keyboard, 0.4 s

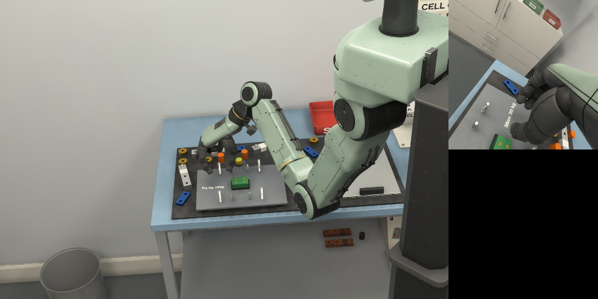R -106 1112 1481, 0 100 -3, -100 1 8, 37, tips 19 28 149, 31 84 150, 8 84 149, -13 48 79. Base. Camera 1222, -5 58 81, 100 8 0

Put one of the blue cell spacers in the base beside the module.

> a85 f4 s11 i1 e12 x20 thumb 0 5 0 index 0 -7 0 middle 0 -8 0
